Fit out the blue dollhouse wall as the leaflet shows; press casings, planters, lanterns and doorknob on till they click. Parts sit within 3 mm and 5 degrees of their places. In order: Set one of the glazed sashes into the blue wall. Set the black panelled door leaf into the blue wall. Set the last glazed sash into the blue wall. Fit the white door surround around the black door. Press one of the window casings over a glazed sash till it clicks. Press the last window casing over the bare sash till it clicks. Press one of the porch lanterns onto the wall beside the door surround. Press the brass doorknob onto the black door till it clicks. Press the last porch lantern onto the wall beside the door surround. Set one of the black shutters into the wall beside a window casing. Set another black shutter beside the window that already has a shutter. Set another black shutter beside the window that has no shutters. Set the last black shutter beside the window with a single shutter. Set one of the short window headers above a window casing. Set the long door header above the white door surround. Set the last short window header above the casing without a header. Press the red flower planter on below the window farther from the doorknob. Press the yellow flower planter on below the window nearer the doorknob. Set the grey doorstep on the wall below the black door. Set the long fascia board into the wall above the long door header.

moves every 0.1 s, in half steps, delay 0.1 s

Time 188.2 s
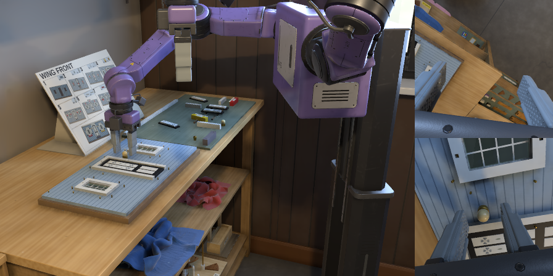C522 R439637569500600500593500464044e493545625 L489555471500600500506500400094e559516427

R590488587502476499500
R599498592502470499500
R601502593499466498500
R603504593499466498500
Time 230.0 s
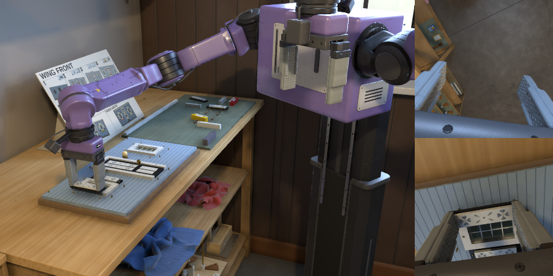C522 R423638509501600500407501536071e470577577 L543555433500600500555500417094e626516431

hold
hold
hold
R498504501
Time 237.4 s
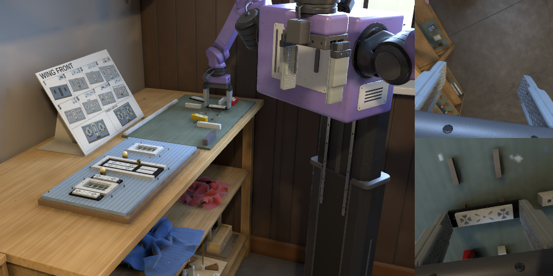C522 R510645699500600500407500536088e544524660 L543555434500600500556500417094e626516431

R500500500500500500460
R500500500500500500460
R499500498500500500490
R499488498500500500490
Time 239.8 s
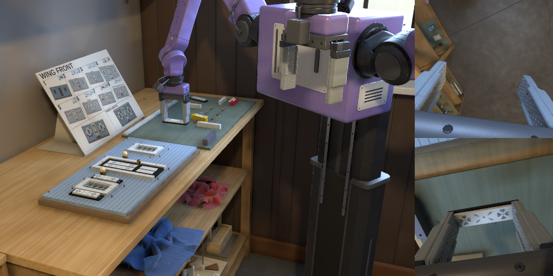C522 R470633617501600500407501536071e501503635 L543555433500600500556500417094e626516431

R440500386e467574546
R441498387e464594549
R442498387e465632562
R444500391e471684568
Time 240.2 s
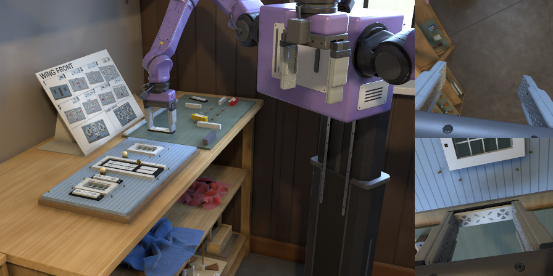C522 R459633597501600500407501536071e495519644 L543555434500600500555500417094e626516431

R444502391e472724552
R448508397e469722513
R456514405501500502500e463684475
R467524425e469630462
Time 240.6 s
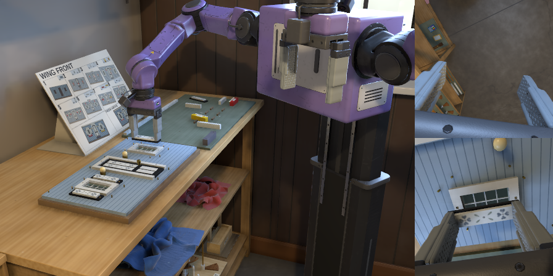C522 R450634579501600499407501537071e490556649 L543555434500600500555500417094e626516431

R477532447e473578461
R488530472
R496520489
hold
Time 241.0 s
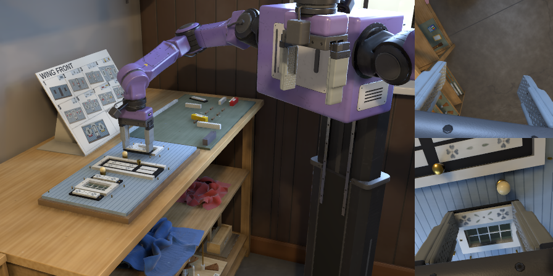C522 R446639572500600500407500536071e487566644 L543555433500600500556500417094e626516431

hold
hold
hold
R501502502
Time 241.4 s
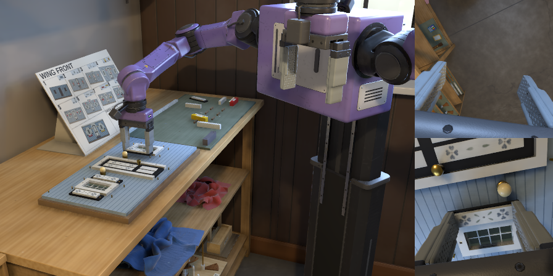C522 R446639572500600500407500536071e486566644 L543555433500600500556500417094e626516431

R501504502
R501508502e497496499
R500508500e495492498
R500508500
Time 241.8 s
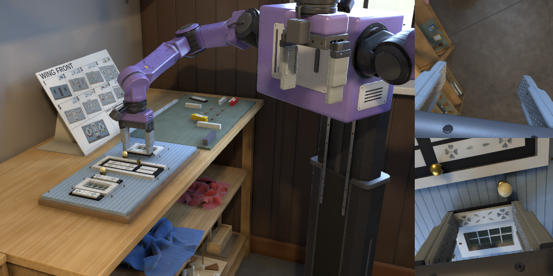C522 R447641572500600500407500536071e486566644 L543555434500600500556500417094e626516431

R500508500
R500510500
R500508500
hold
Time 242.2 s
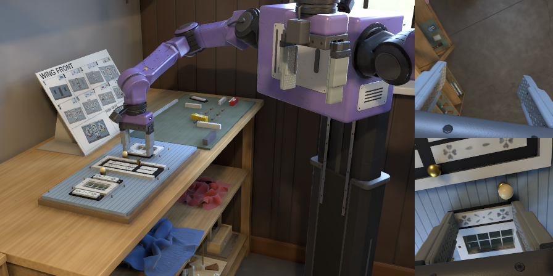C522 R447642572500600500407500536071e486566643 L543555433500600500556500417094e626516431

R500502500
hold
hold
R500500500500500500517
hold
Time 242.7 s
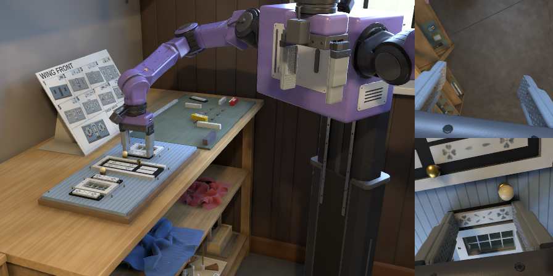C522 R447642572500600500407500536076e486566643 L543555434500600500556500417094e626516431

hold
hold
R501488502e499486503
R502468506e501472508
R508456529e509448520
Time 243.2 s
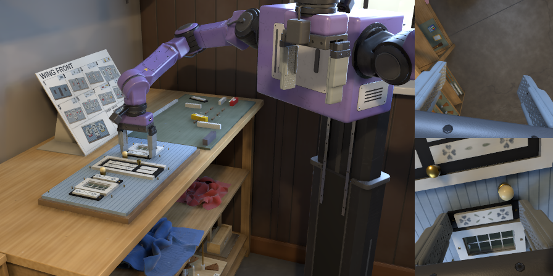C522 R447642572500600500407500536088e486566643 L543555434500600500556500417094e626516431

R518460563
R527474599500502500500
R533488622500506500500
R534496630502508499500
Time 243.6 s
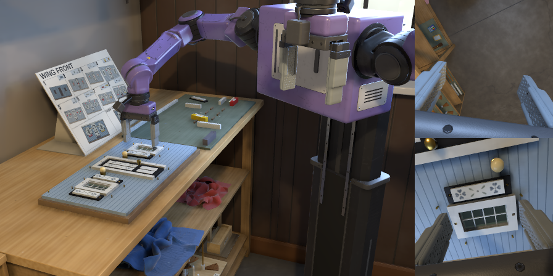C522 R449635581499600500407500536088e490554649 L543555433500600500556500417094e626516431

R535500632501508497500
R534500630499508498500
R535500632499510498500
R535500632500510500500
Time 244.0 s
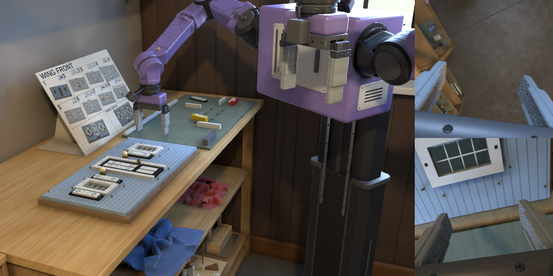C522 R456635607500600500409500541088e507533657 L543555433500600500556500417094e626516431

R535500632500510500500e571440509
R535500632500510500500
R535500632502510499500
R535500632502510499500
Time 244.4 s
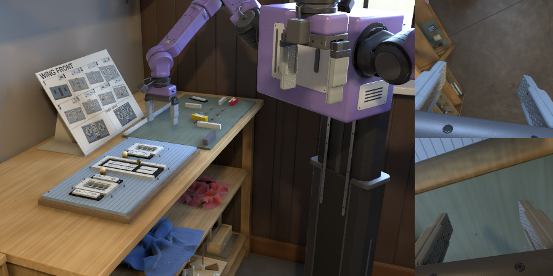C522 R462635630500600499412500547088e520524659 L543555434500600500556500417094e626515431

R535500632502508499500e551478501
R535500632500508500500e547486500
R535500632500508500500e541494502
R535500632500510500500e538504505
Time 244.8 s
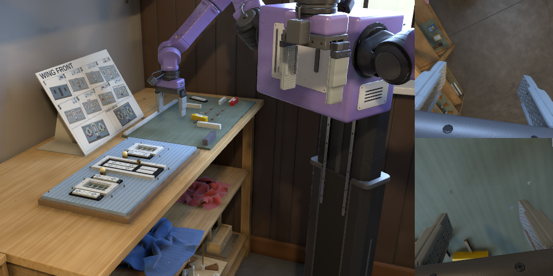C522 R468635650500600500414500551088e527521659 L543555434500600500556500417094e626516431

R534500630500510500500e532510508
R535500632502510499500
R534500630502510499500
R535500632502510499500
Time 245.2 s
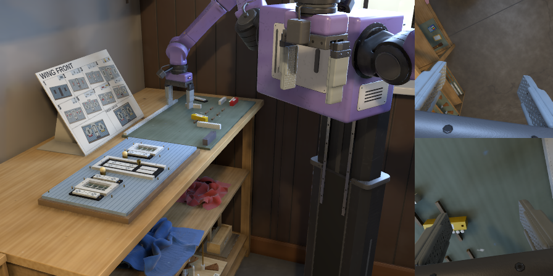C522 R474635674500600499417500556088e533523660 L543555434500600500556500417094e626516431

R535500632500510500500
R535500632500508500500e502536512
R535500632500508500500
R534500630502508499500
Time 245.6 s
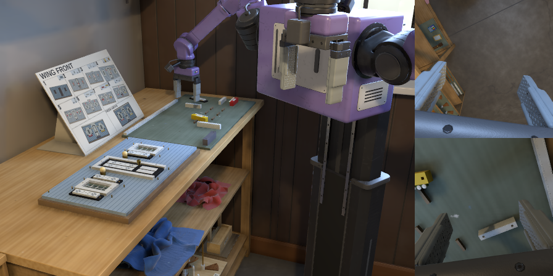C522 R480635697500600499421500561088e536529662 L543555434500600500555500417094e626516431

R533500628502510499500
R530500619502508499500
R528502607
R523500587
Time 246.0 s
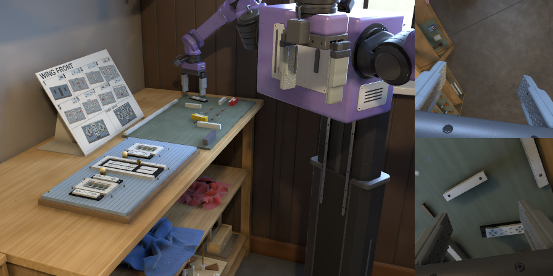C522 R487635722500600499424501565088e532541665 L543555434500600500555500417094e626516431

R518500568502502499500
R510500545
R504500524
hold
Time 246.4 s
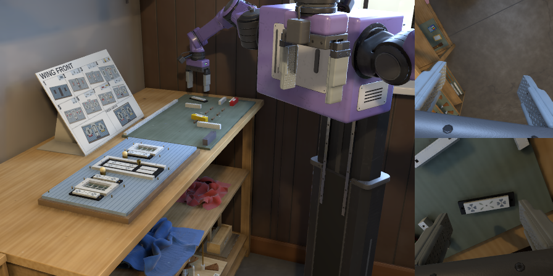C522 R490636733500600499425501566088e527548665 L543555434500600500555500417094e626516431

hold
hold
R501518497
R501536497501498502500
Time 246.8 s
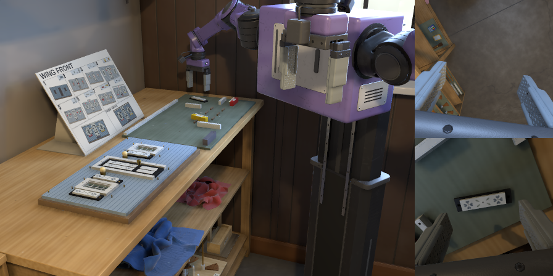C522 R490636734500600500425500566088e526549665 L543555434500600500556500417094e626516431

R499550496
R500548500
R500540500
R500530500
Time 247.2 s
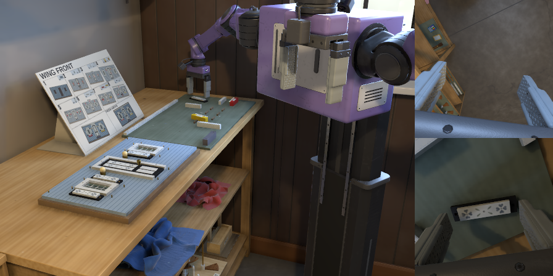C522 R490644733499600500424500565088e526554665 L543555434500600500555500417094e626516431

R499518498
R500508500
hold
hold
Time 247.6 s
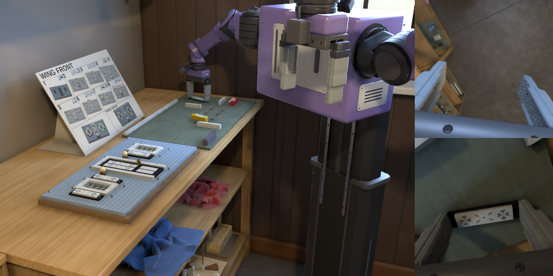C522 R490647733499600500424500565088e525558665 L543555434500600500556500417094e626516431

hold
R500498500500500500460
R500498500500500500460
R500500500500500500460
R500500500500500500490
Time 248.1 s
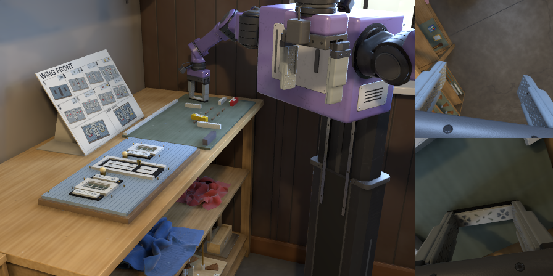C522 R490647733500600500424500565071e525558665 L543555434500600500556500417094e626516431

R500488500500500500490
R500468500500500500490
R499446485e521432505 Le500498500
R492434460
R484438427500498500500
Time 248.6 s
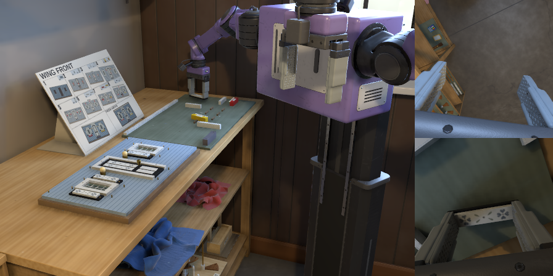C522 R490641733500600500424500565071e528548665 L543555434500600500556500417094e626515431

R476454396500494500500
R469474377498492501500
R466490370498490501500
R468498369498490501500e515442484
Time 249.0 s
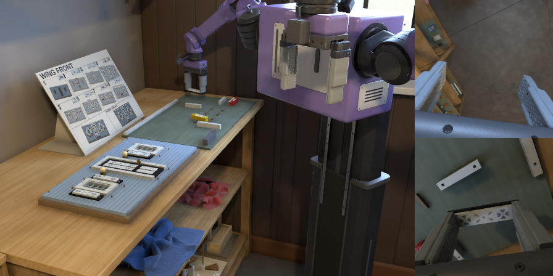C522 R486633715500600501422499563071e536532663 L544555433500600500556500417094e626515431

R468500369498490501500e505448483
R470500368497490499500
R469500367497490499500
R470502368498490501500
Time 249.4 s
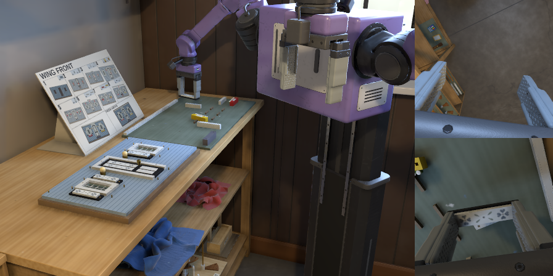C522 R480633692500600501418499558071e536523660 L543555434500600500556500417094e626515431

R468502369498490501500e483472487
R469502371498490501500e474476488
R469500371500490500500e468480488
R468500369500490500500e467486491
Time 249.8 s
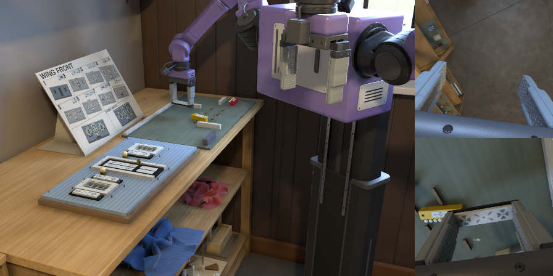C522 R474633670500600500415499553071e532519658 L543555434500600500556500417094e626515431

R468500369498490501500e461494493
R469500371498490501500
R471500370498490501500
R471500370500490500500
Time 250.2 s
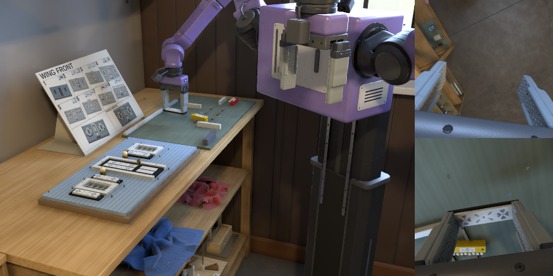C522 R469633649500600500412499548071e527518657 L543555433500600500556500417094e626515431

R469500371500488500500e444522497
R469500371499490498500e437530497
R469500371497490499500e432540495
R469500373498490501500
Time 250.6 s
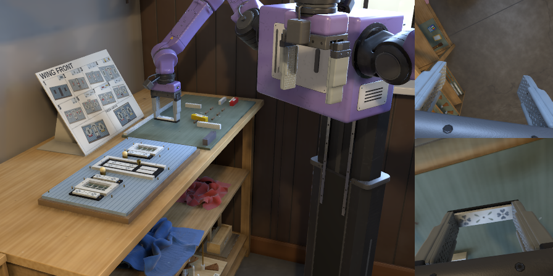C522 R463633624500600501409500542071e514523657 L543555434500600500556500417094e626516431

R470502375498490501500
R473508384
R474516399500496500500
R481526422
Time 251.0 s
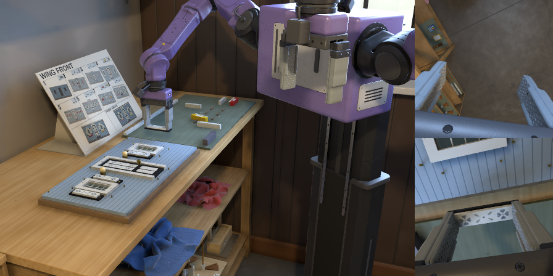C522 R458634605500600500407500537071e505532656 L543555434500600500555500417094e626516431

R488532449
R494528472
R498516488
R499506496
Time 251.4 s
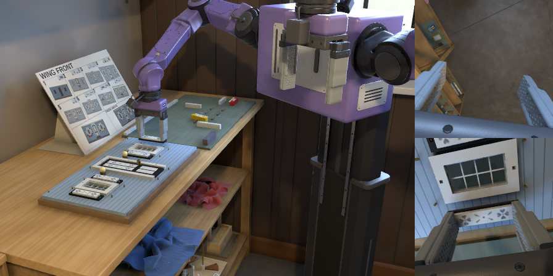C522 R455639594500600500407500536071e496543654 L543555433500600500555500417094e626516431

hold
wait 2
R499502503
R499504503498500501500
R499508503
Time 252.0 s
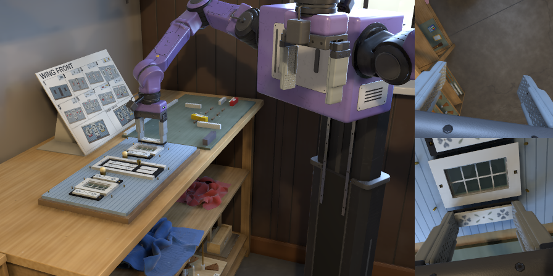C522 R455640593500600500407500536071e496544654 L543555433500600500556500417094e626516431

R500508500
R500508500
R500508500
R500508500
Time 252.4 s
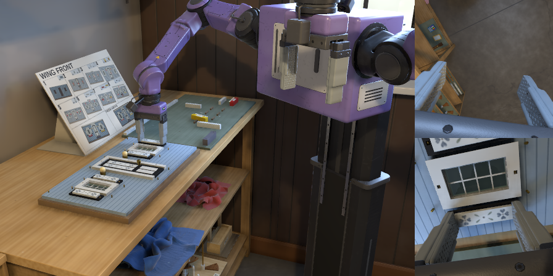C522 R455641593500600499407500536071e496544654 L543555434500600500556500417094e626516431

R500508500
hold
hold
hold
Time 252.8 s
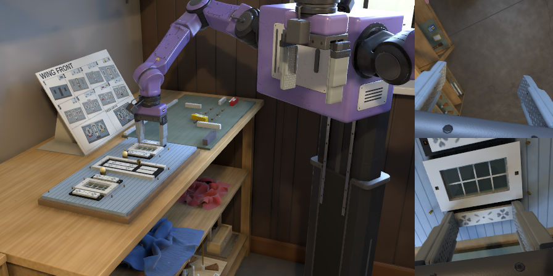C522 R455642593500600499407500536071e496545653 L543555434500600500556500417094e626515431

R500502500500500500515
hold
hold
hold
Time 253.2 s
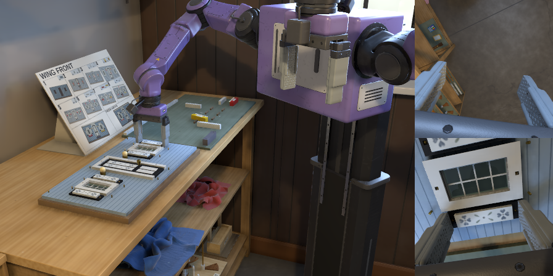C522 R455643594500600499407500536086e496545653 L543555434500600500556500417094e626516431

R501488502
R502466506
R508454527e527450510
R518460562e545426512
R526476597
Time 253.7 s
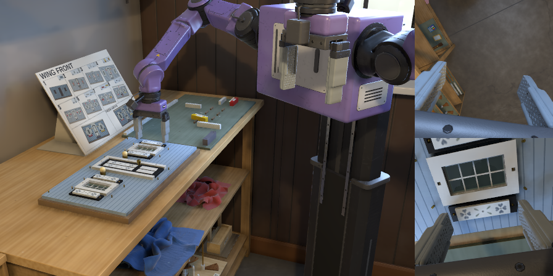C522 R455638595499600499407500536086e498541654 L543555433500600500556500417094e626515431

R532488618
R533494628
R534498630e567438504
R532500631e562448501
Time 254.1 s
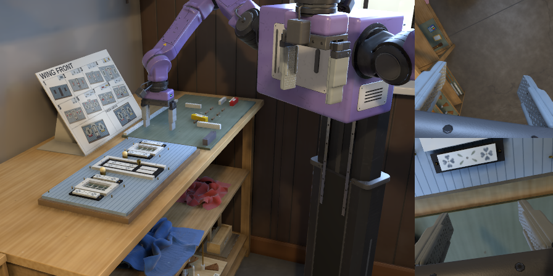C522 R460635613499600499407500536086e510527656 L543555434500600500556500417094e626516431

R532500631e557458499
R534500630e556470501
R534500630e552480503
R534500630e549492506
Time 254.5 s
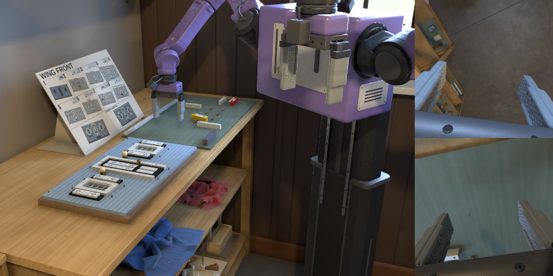C522 R466635636499600499407500536086e520519656 L543555433500600500556500417094e626516431

R534502630502502499500e543498506
R535500632e539504507
R534500630e535510509
R534500630e532518512
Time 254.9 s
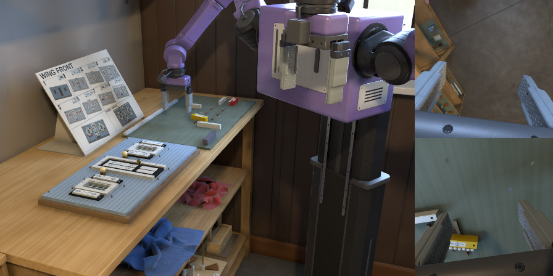C522 R473635662500600500407500537086e530518658 L543555434500600500556500417094e626515431

R534500630e528524513
R534500630e522528513
R533500628e515532514
R530500619
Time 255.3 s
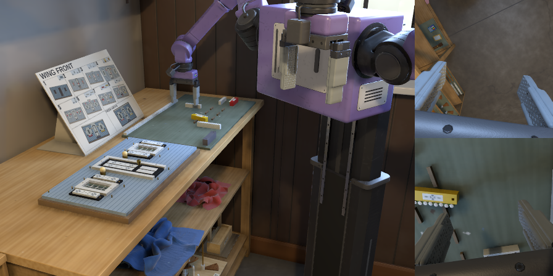C522 R479635685500600499407500537086e535523660 L543555434500600500555500417094e626516431

R525500606
R522500586
R517500566
R511500543
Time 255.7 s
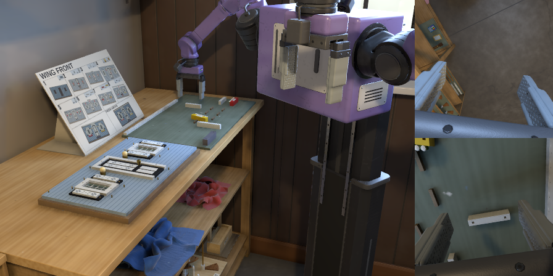C522 R483635702500600499407500537086e536528662 L543555434500600500555500417094e626516431

R506498523
hold
hold
R500500500
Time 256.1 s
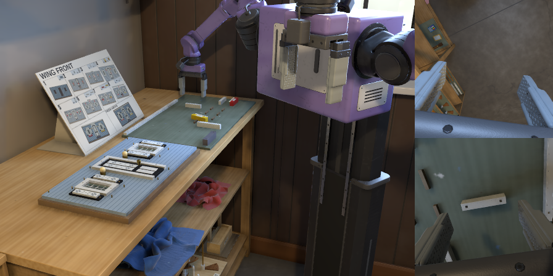C522 R485635707500600500407500537086e536530663 L543555434500600500556500417094e626516431

hold
R499510498
R499528498
R499544498
R499550498
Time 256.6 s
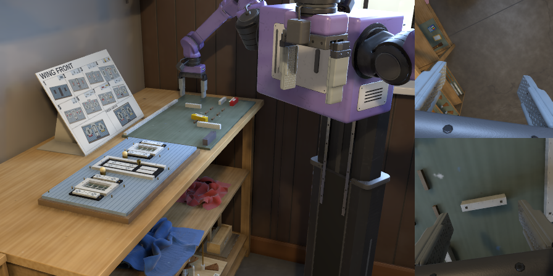C522 R485637707500600500407500537086e535531663 L543555434500600500556500417094e626516431

R499546498e480522505
R499536498e482518504
R500524500
hold
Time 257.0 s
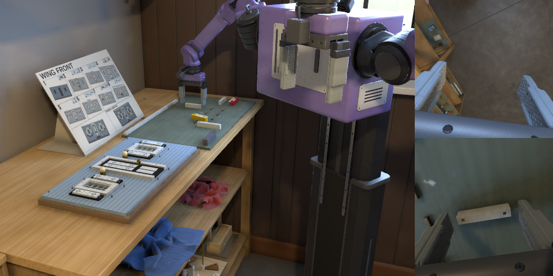C522 R485646707500600500407500537086e532536664 L543555434500600500555500417094e626515431

hold
hold
R500500500500500500460
R500500500500500500460
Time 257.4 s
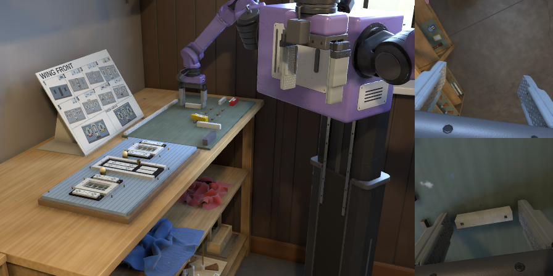C522 R485647707500600500407500537085e532537664 L543555434500600500556500417094e626515431

R500500500500500500460
R500500500500500500490
R500496500500500500490
R500476500500500500490
R499454496
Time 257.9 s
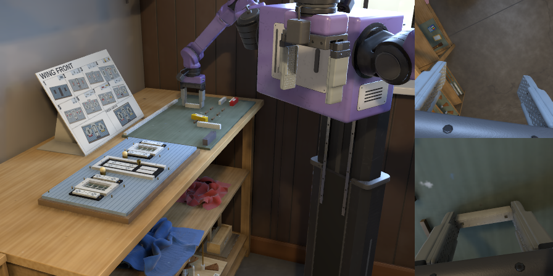C522 R485646707500600500407500537069e532536664 L543555434500600500556500417094e626515431

R491436474
R480432445500504500500
R466448410499510498500e501438480
R458468390499518498500e489446481
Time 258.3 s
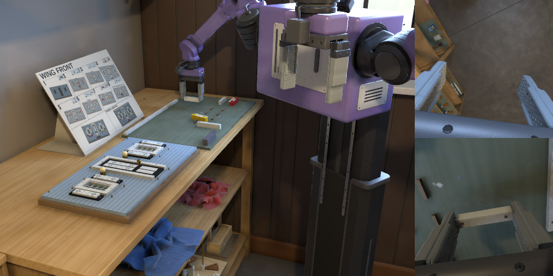C522 R483637703500600500407499538069e535530663 L543555434500600500556500417094e626515431

R451488375497524499500e476456481
R450498373498530501500
R450500373498534501500
R450500373500536500500
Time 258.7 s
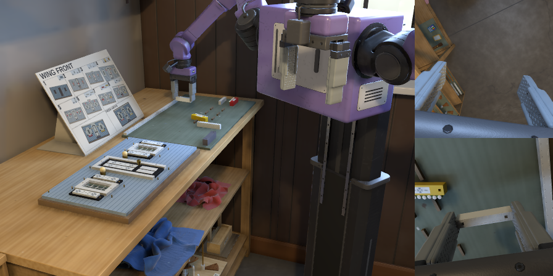C522 R475633683500600500413500550069e532521659 L543555433500600500556500417094e626516431

R450500373500536500500e455484486
R452500373498536501500e450488486
R452500373498536501500
R450500373498536501500
